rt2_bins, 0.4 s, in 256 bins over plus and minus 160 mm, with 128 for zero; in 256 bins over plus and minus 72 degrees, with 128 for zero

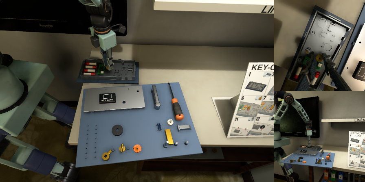R 296 298 68, 1 0 -100, 76 -65 1, 22. Base. Camera 506 -229 613, -7 59 -81, 99 17 3

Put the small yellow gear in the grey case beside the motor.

0 127 128 127 128 128 127 223 128 128 128
